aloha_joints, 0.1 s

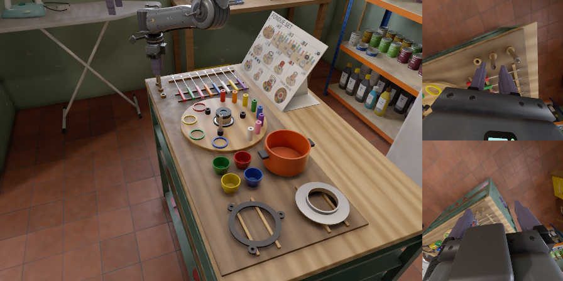R joints 25 -6 -14 79 1 -105 15, 554 -106 318, 0 0 -100, 0 -100 0, 94. L joints 12 7 -38 74 -52 -73 -101, 369 49 114, 0 1 -100, -14 -99 0, 30. Torso joints 771. Base. Camera 95 1215 735, 3 -76 -65, -100 -4 0
[0.217, 0.128, -0.671, 1.285, -0.902, -1.275, -1.754, 0.32, 0.438, -0.113, -0.246, 1.381, 0.017, -1.833, 0.254, 1.00, 0.771, 0.000, 0.000, 0.000]

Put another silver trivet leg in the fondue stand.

[0.250, 0.144, -0.756, 1.213, -0.814, -1.192, -1.778, 0.32, 0.438, -0.113, -0.246, 1.382, 0.017, -1.833, 0.254, 1.00, 0.771, 0.000, 0.000, 0.000]
